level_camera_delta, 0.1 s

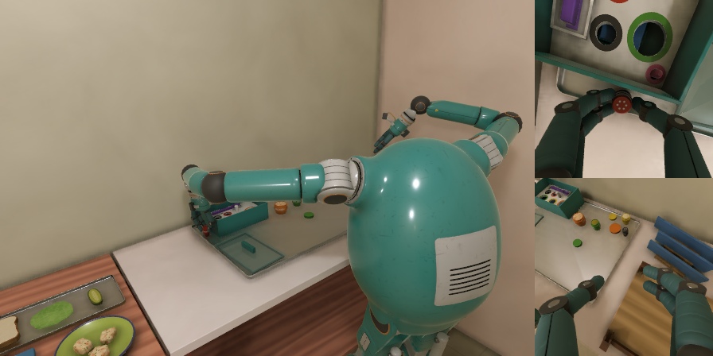R 443 434 1442, -58 77 26, 41 0 91, 53, tips 0 -36 145, 12 34 147, -12 35 147. L -279 648 1215, 8 99 11, 77 0 -64, 20, tips 0 18 145, 12 -19 146, -12 -18 146. Base. Camera 689, -2 35 94, 100 6 0

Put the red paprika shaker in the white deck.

R500500500500500500499t500501500i500500500m500499500 L500498500500500500485t500493498i500506498m500505499 B500500500
